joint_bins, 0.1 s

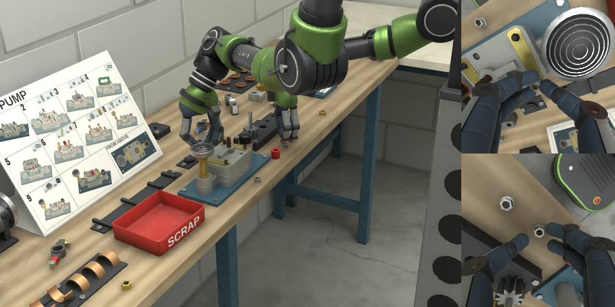R joints -12 -13 88 -36 -56 -110, 391 -204 834, -3 3 -100, -74 67 5, 20, tips 0 -19 145, 12 18 146, -12 18 146. L joints -31 7 78 -37 -85 -87, 474 54 901, -2 -4 -100, 53 85 -5, 1, tips 0 10 145, 12 -8 146, -12 -9 147. Torso joints 821. Base. Camera -284 1150 1578, 47 -75 -47, -86 -51 -3

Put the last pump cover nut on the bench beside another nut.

128 128 128 128 128 128 41 128 128 128 128 128 128 128 128 128 128 128 128 128 128 128 0 128 128 128 128 128 128 128 128 128 128 128 128 128
